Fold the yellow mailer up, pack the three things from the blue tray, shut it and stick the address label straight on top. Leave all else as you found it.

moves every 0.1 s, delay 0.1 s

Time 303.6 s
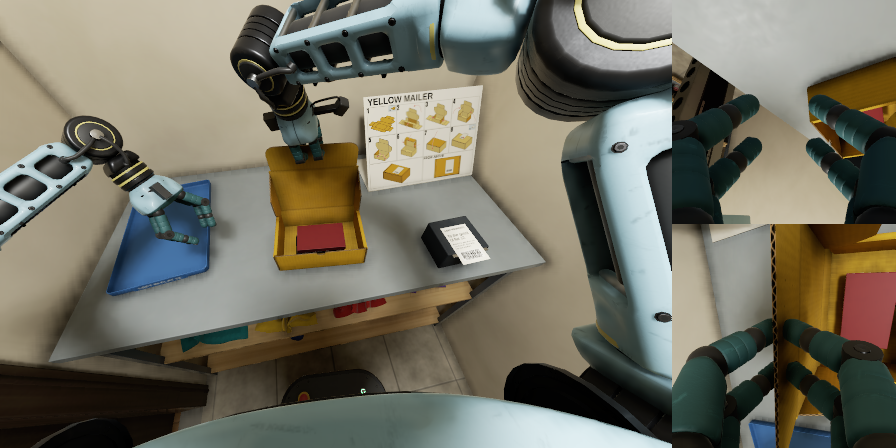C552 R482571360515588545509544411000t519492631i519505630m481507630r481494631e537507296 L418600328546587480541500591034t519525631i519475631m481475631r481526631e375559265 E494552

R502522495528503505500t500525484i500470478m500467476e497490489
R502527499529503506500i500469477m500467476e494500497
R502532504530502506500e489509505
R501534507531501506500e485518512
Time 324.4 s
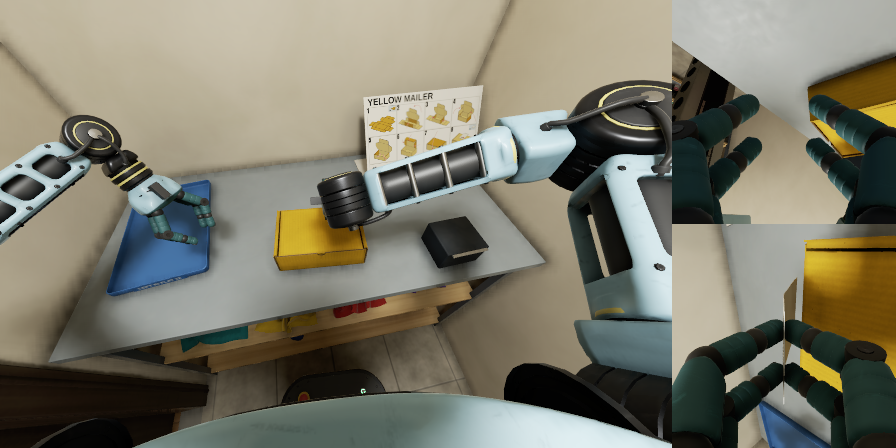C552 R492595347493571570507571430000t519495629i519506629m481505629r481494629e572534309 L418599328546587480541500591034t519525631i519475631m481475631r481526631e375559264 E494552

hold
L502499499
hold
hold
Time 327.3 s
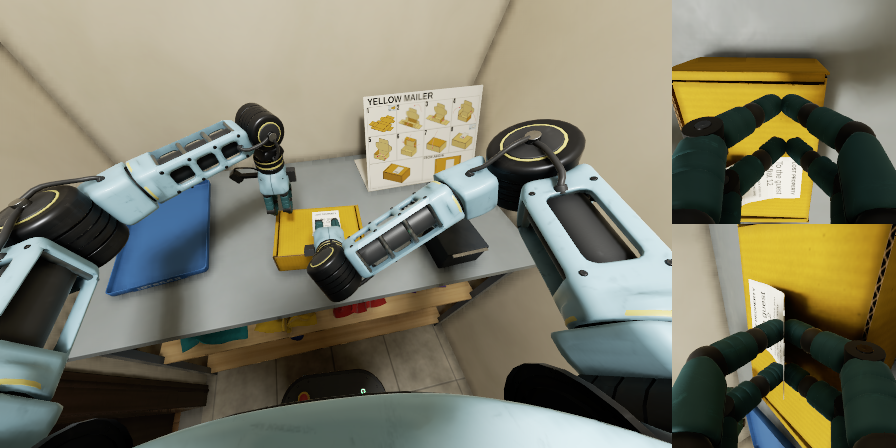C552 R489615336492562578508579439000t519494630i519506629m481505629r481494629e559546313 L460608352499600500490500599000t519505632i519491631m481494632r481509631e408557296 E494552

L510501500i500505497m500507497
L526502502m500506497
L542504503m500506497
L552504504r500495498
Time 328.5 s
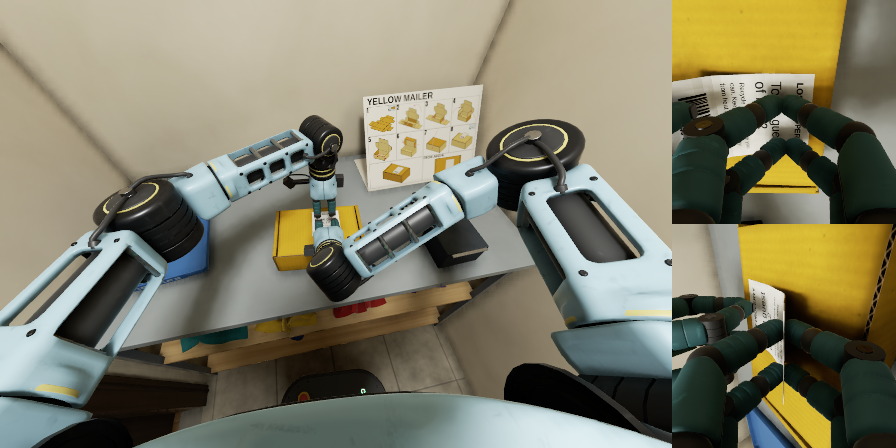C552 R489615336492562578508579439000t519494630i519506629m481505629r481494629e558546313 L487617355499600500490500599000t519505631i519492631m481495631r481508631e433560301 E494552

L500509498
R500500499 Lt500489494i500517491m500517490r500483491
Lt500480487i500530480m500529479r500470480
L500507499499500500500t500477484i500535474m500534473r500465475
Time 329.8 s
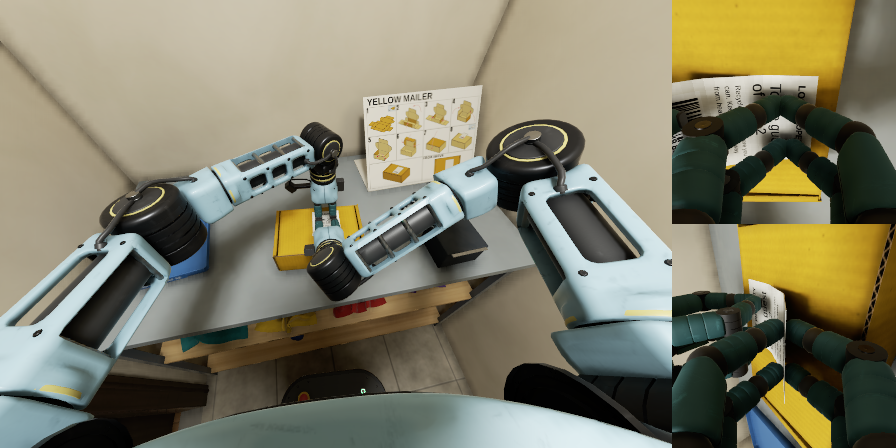C552 R489615337492562578508579439000t519493630i519508630m481506629r481492630e559546314 L487618356500600500490500599000t519502629i519493630m481497630r481507630e433561302 E494552

Rt500491501i500508501m500511502r500493501 Lt500490494i500519490m500518489r500482490
Rt500494501m500511502r500494501 Lt500496498i500509496m500508495r500492496
Rm500509502 Lt500501500i500501499m500500499r500500499
R500500499m500507501r500498501 Lt500492495i500514492m500514491r500486492
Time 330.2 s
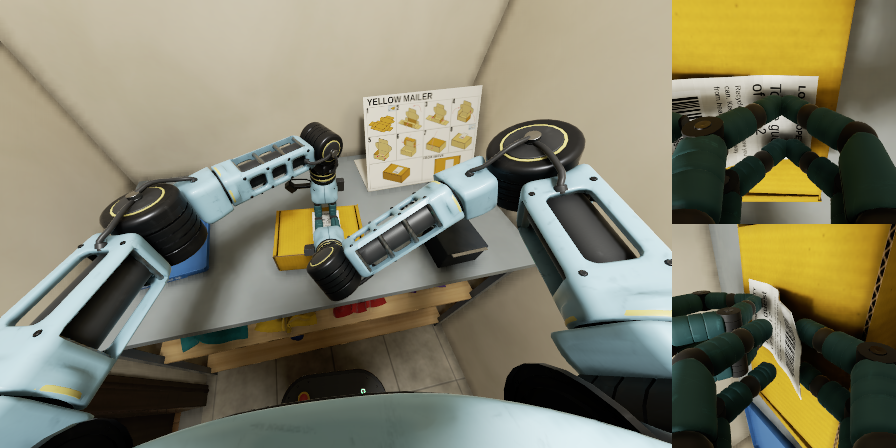C552 R489615337492562578508579439015t519484631i519515630m481517630r481485630e559546314 L487618356500600500490500599000t519504629i519493630m481497630r481507629e433561302 E494552

R500500497 Lt500483489i500527482m500527481r500473483
R501500494 Lt500478486i500533476m500533475r500467477
R501500492m500501500e497497500 Li500533476
R501500490 Lt500502502i500499502m500498502r500502502
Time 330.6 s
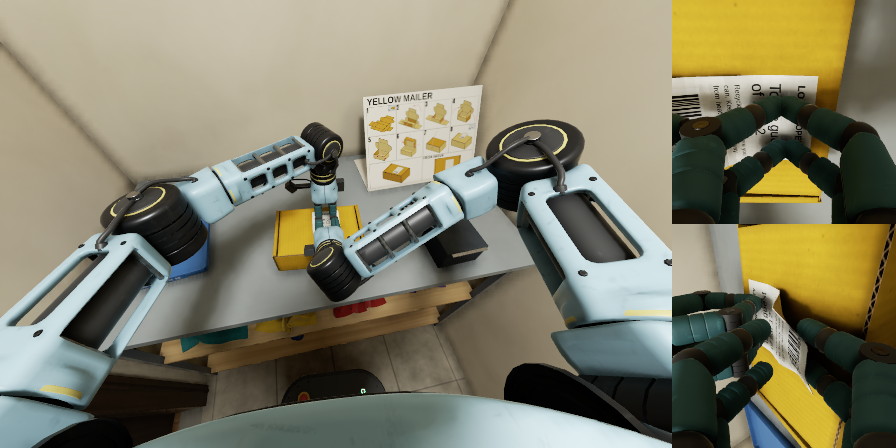C552 R490615336492561579508579439017t519483631i519517631m481521631r481483631e558546314 L487619355500600500490500599000t519503628i519493629m481497629r481506628e433561301 E494552

R501499488m500501500
R501499487m500501500 Lt500502502i500500502m500499502r500501502
R501499489m500497500 Li500502501r500499501
R501500489m500496500 Lt500499501i500503501m500501501r500498501
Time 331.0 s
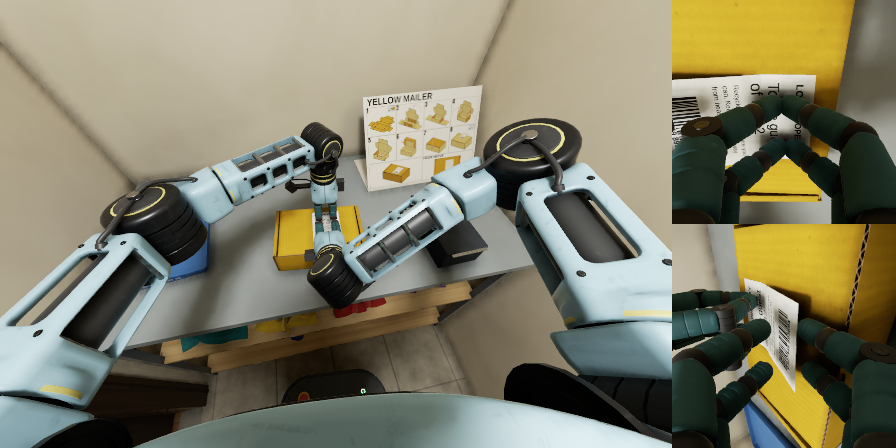C552 R490615334492561579508579439017t519483631i519517631m481521631r481483631e557546314 L487618356500600500490500599000t519505630i519492630m481495630r481508630e433561302 E494552

R501500488 Lt500501500i500503500r500501500
R501499483496500500500 L499507499t500491495i500516492m500516492r500485493
R502498478488501500500 Lt500481489i500529482m500528481r500472483
R503496474480501499500 Lt500476485i500535474m500534473r500465475
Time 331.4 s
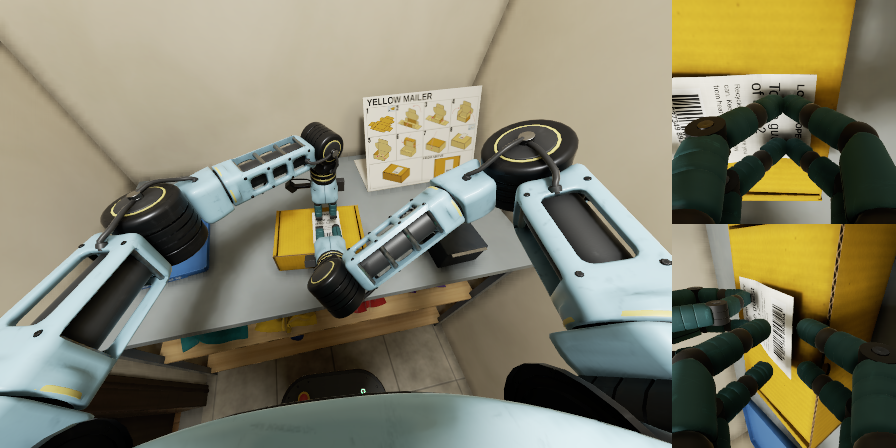C552 R490615330491562578508578439017t519483631i519517631m481518631r481483631e557546314 L487618356500600500490500599000t519505630i519493631m481496631r481508630e433561302 E494552

R504494470474501498500
R509484475473501497500
R520469485476500498500
R534461500479500498500
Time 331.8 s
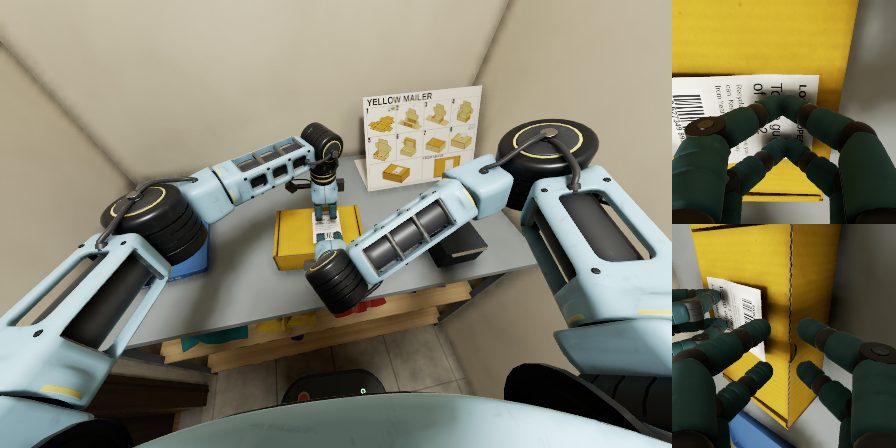C552 R491614321493578562508563422017t519483631i519517631m481518631r481483631e562545314 L487619356500600500490500599000t519503630i519494630m481497630r481506630e433561302 E494552

R549463514482500498500e570479475
R560471525483500498500e574487467
R565478531484500498500e574493461 Lt500481487i500531478m500530477r500470479
R567481533484500499500e566499458 Lt500487492i500523485m500522485r500478486
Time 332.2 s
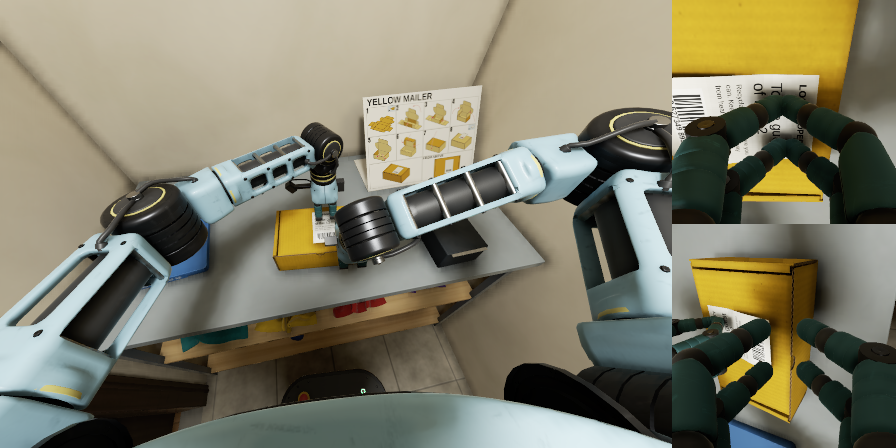C552 R506602324496590543510543410017t519483631i519517631m481517631r481483631e586539305 L487619356500600500490500599000t519503630i519494630m481497630r481506630e433561302 E494552

R568483534484500499500e554501459 Lt500493496i500514492m500513492r500488493
R568483534484500498500 Lt500500499i500504498m500503498r500498499
R568483535485500498500 Lt500497498i500508496m500507496r500494497
R558486529487500498500 Lt500487493i500521487m500521487r500480488
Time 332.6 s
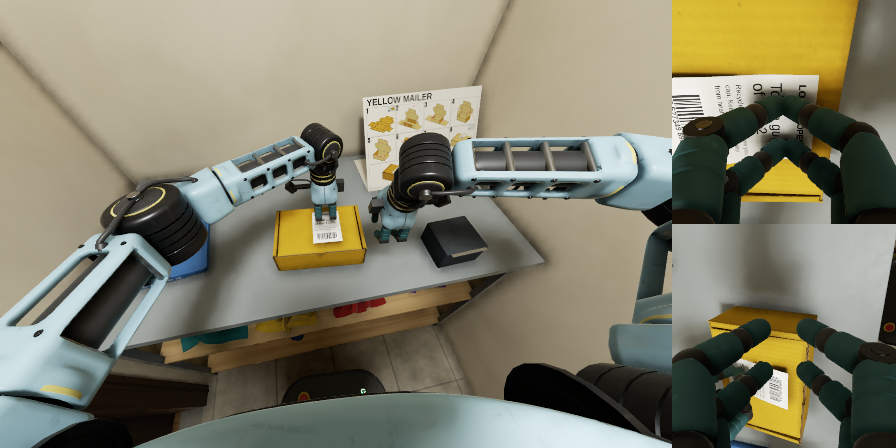C552 R525598332496596529510529405017t519483631i519517631m481517631r481483631e599540295 L487619356500600500490500599000t519505629i519494630m481496630r481507629e433561302 E494552

R539491519 Lt500478486i500532476m500532475r500468477
Lt500478486i500533476m500533475
hold
hold
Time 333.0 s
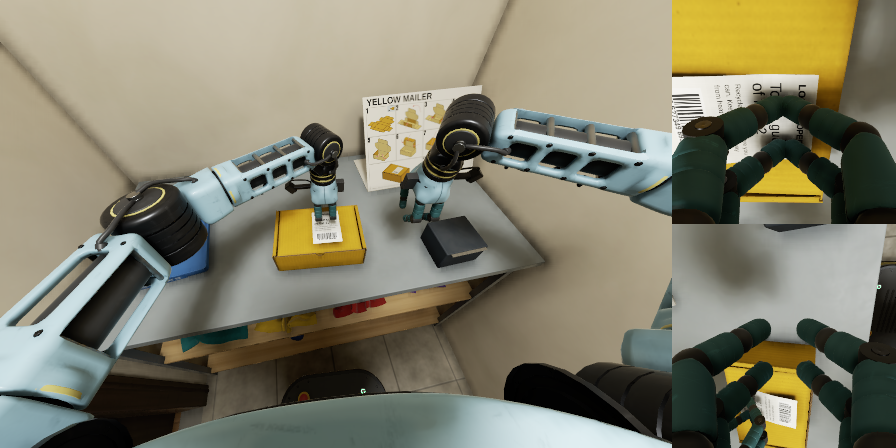C552 R539595339497598518511518402017t519483631i519517631m481517631r481483631e605541289 L487619355500600500490500599000t519504628i519494629m481497629r481506629e433561302 E494552

Lt500478487r500468477
Li500533476m500533475
hold
Lm500533476
R497500500
R497500501
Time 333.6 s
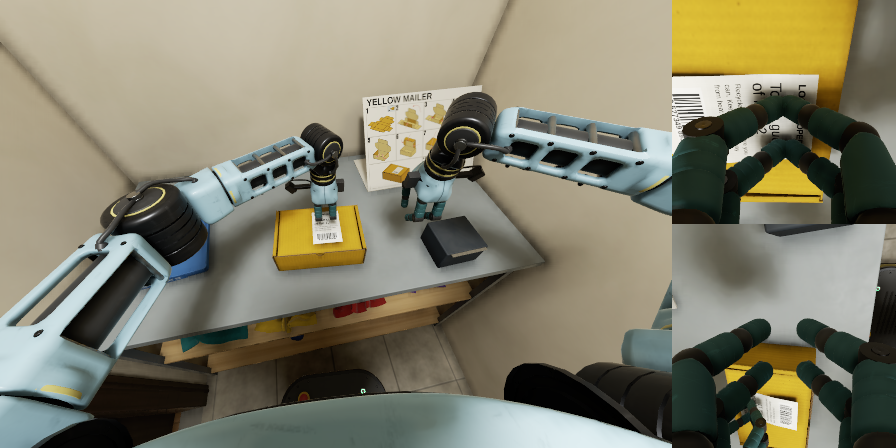C552 R540595340498598518511518402017t519483631i519517631m481517631r481483631e605541289 L487619355500600500490500599000t519504629i519494629m481497629r481506629e433561302 E494552

hold
Lr500467477
Lt500500502i500501502m500499502r500500502
hold
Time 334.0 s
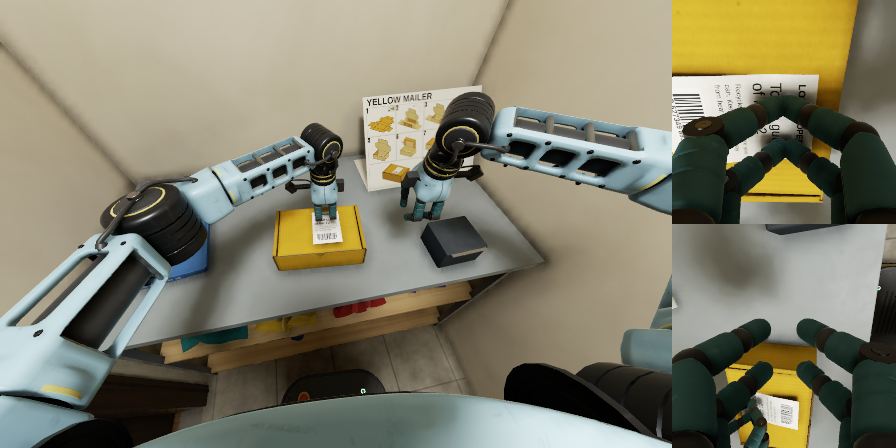C552 R539595340498598518510518402017t519483631i519517631m481517631r481483631e605540289 L487619356500600500490500599000t519504629i519494630m481496630r481507629e433561302 E494552

Lr500499502
Lr500497501
L498501499t500492496i500514493m500513493r500488494
L498495499t500482490i500527483m500527483r500475484
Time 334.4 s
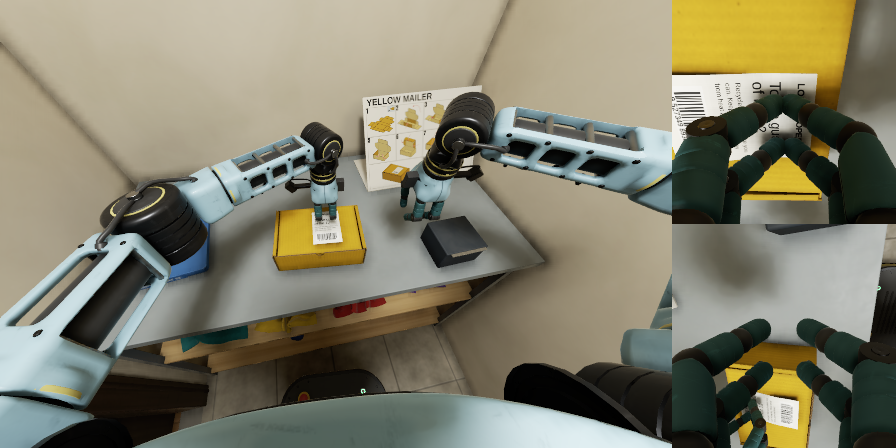C552 R539595340498598518511518402017t519483631i519517631m481517631r481483631e605540289 L487618356500600500490500599000t519505631i519493631m481495631r481507631e433561302 E494552

L499491496t499475484i500537472m500536472r500465474
L499488492i500536473
L501490480t500477485r500467475
L501495471
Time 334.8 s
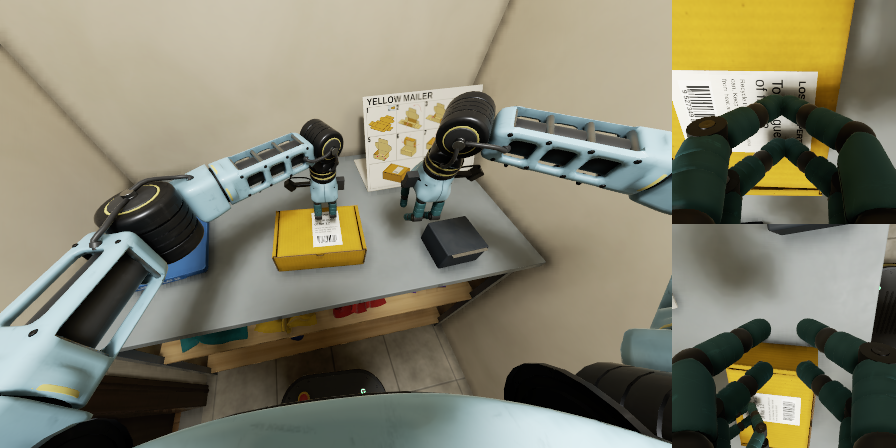C552 R539595339498598517511517402017t519483631i519517631m481517631r481483631e605540288 L487616354499600500490500599000t518503630i519494631m481496631r481506630e432560301 E494552

L502502472
L501508480
L500512489
L500513495t499478485i500535473m500534473
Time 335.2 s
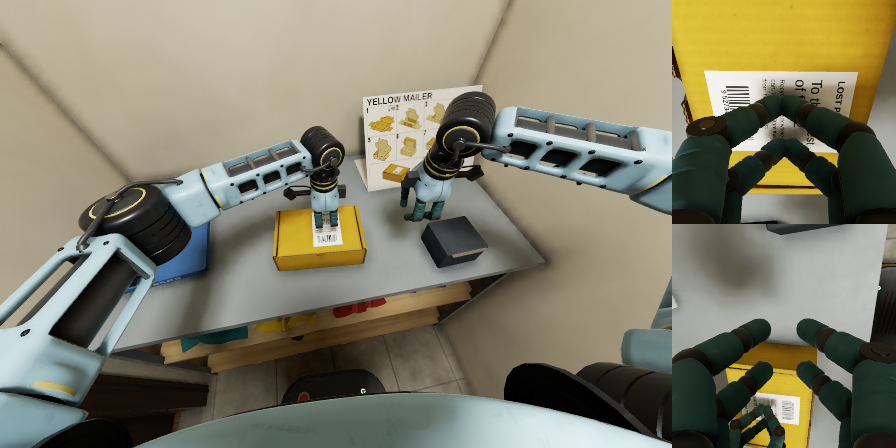C552 R539595339498598517511518402017t519483631i519517631m481517631r481483631e605540289 L488617347500600500490500599000t519503630i519494631m481496631r481506630e427561301 E494552

L499510497t500483489i500529480m500528480r500474481
L499505498t500489493i500520487m500520487r500482488
L499499498t500496497i500511494m500510494r500492495
L499493498t500501500i500501499m500501499r500500499
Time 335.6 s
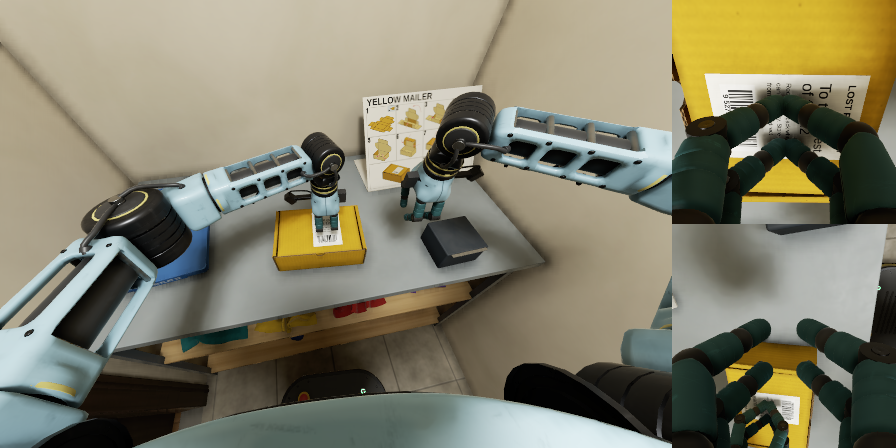C552 R539595340498598518511518402017t519483631i519517631m481517631r481483631e605540289 L488619346500600500490500599000t519505630i519494630m481496630r481507630e427562301 E494552

L499489496t500492495i500513492m500513492r500487493
L500487492t500482490i500527482m500526482r500474483
L501490481t500477485i500534474m500533474r500467475
L502496472i500533475r500467476
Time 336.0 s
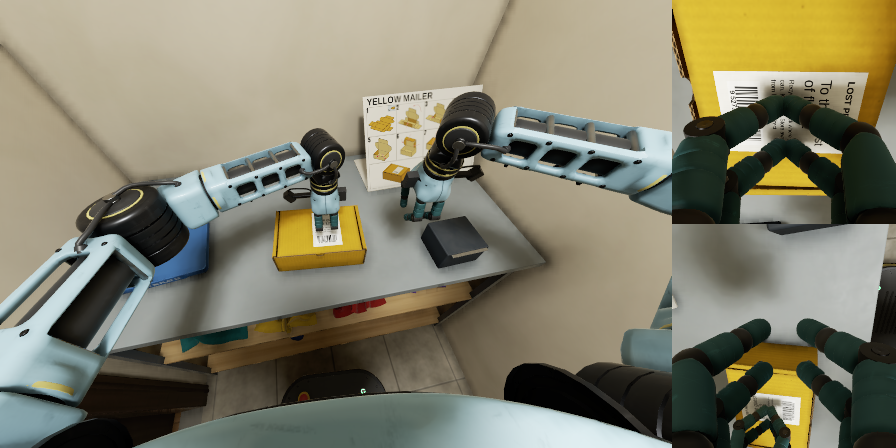C552 R539595339498598517511517402017t519483631i519517631m481517631r481483631e605540288 L488616345500600500490500599000t519504629i519494630m481497629r481507629e426561300 E494552

L501503473
L501509480t499478487i500534475
L500512489m500533475
L500513495t500483490i500528481m500527481r500473483
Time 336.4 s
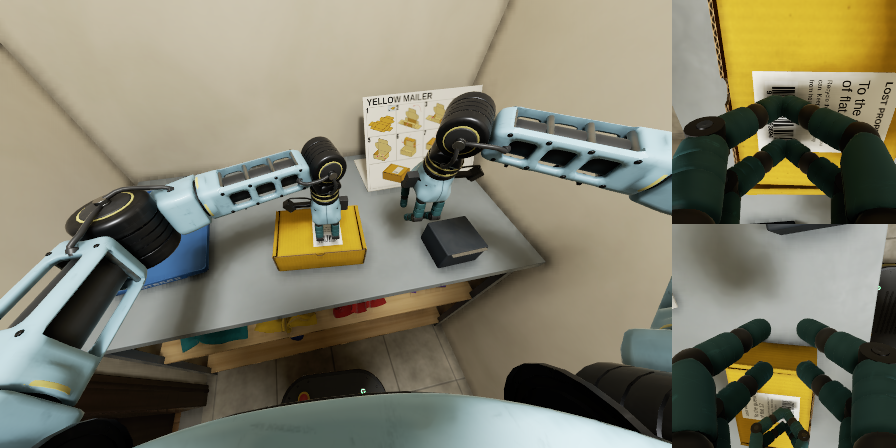C552 R539595339498598517511518402017t519483631i519517631m481517631r481483631e605540289 L489618338500600500490500599000t518504629i519494630m481497629r481506629e422563300 E494552

L499510497t500489494i500520489m500519489r500482490
L499506498t500495498i500510495m500509495r500491496
Lt500501501i500501500m500500499r500499500
Lt500497499i500506497m500506497r500494498
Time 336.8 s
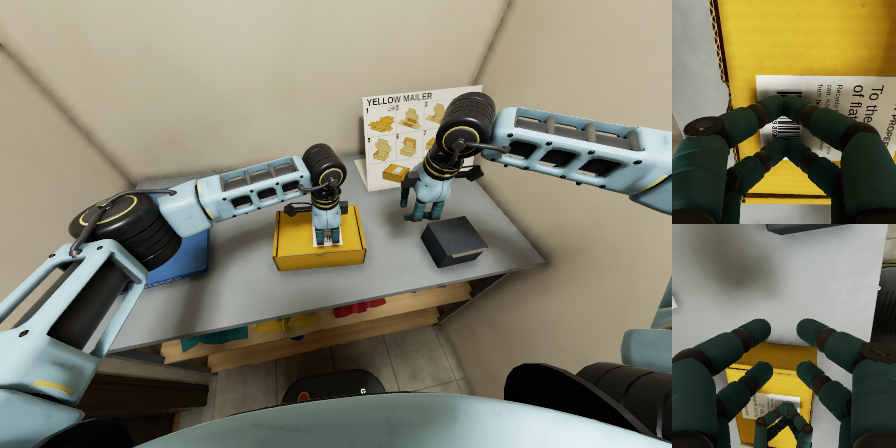C552 R539595340498598517511518402017t519483631i519517631m481517631r481483631e605540289 L489619337499600500490500599000t519505629i519494630m481496630r481507629e422563300 E494552

Lt500487493i500521488m500521488r500480489
Lt500478486i500532476m500532476r500469477
Lt500477486i500534475m500533475r500467476
hold
Rt500495500i500505500m500504500r500495500 L499502499
Rt500485500i500515500m500514500r500485500 L499496499t500488493i500524485m500522485r500477486
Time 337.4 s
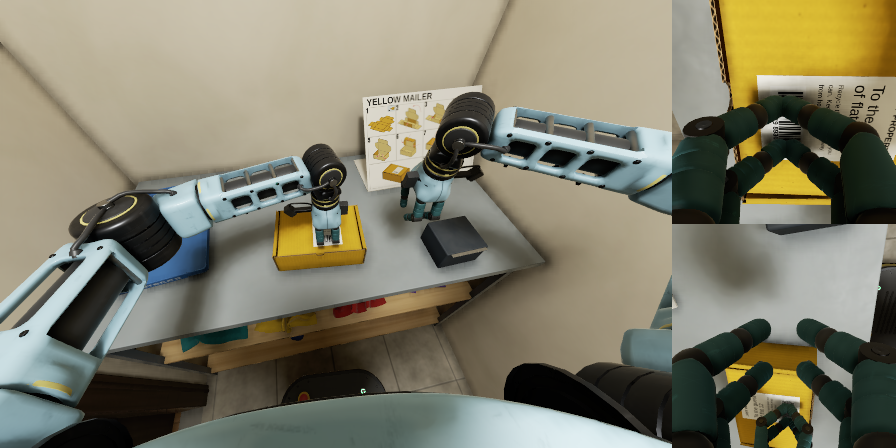C552 R539595340498598517511518402017t519483631i519517631m481517631r481483631e605540289 L489619337500600500490500599000t519504629i519494629m481497629r481506629e422564300 E494552

L499487499t500509500i500499498m500497498r500501498
L499474499t500522502i500478502m500476502r500521502
Ri500504500 L498461499t500521502i500474502m500473502r500524502
L488453498t500518501
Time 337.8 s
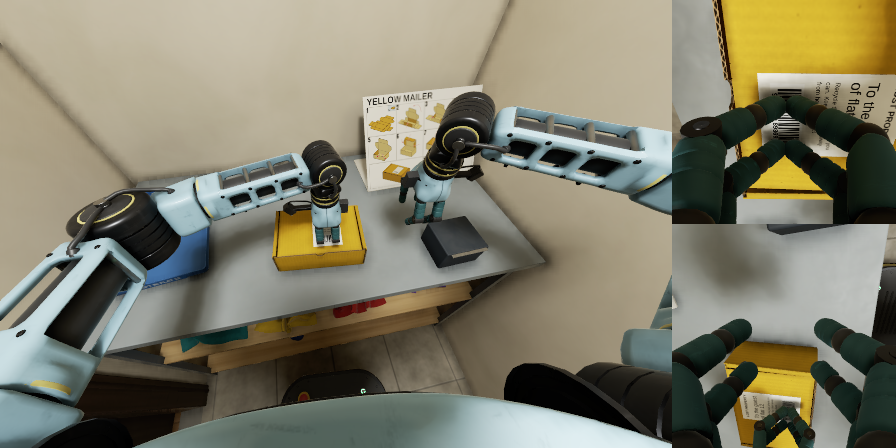C552 R539595339498598517511517402045t519469631i519530631m481530632r481470631e605540288 L489617337500600500490500599006t519513630i519490629m481491629r481511629e422562299 E494552

R499499498 L475450497
L457458496t500505500
L442470495
L432480493
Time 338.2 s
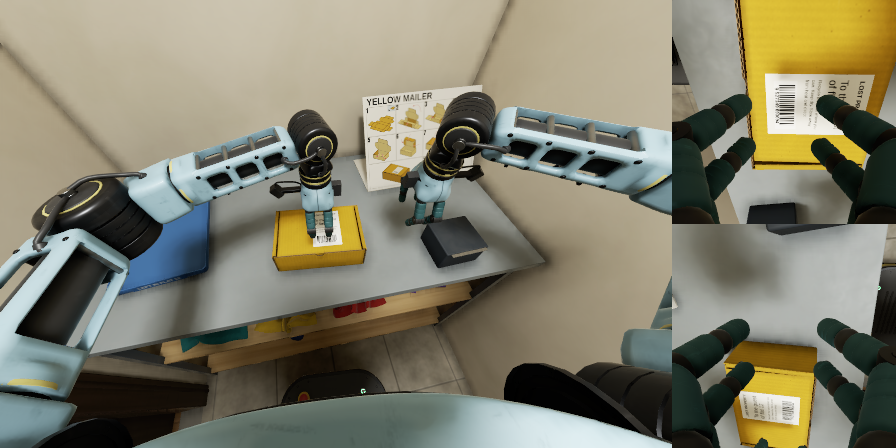C552 R539595339498598517511518402047t519468631i519531631m481531631r481469631e605540289 L483602337500600501490499599045t519531631i519469631m481469631r481530631e417556299 E494552

L427485493
L426487492
L425488493
L425489493
